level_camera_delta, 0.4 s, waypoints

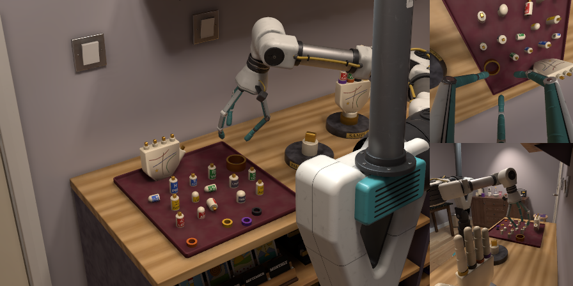R 45 755 1392, -29 95 11, -92 -30 25, 68, tips 0 -41 200, 35 20 200, -35 20 200. Base. Camera 873, 0 49 87, 100 1 0

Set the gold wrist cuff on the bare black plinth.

R508542500486517467499t500500500i499499500m500500500 B500500500
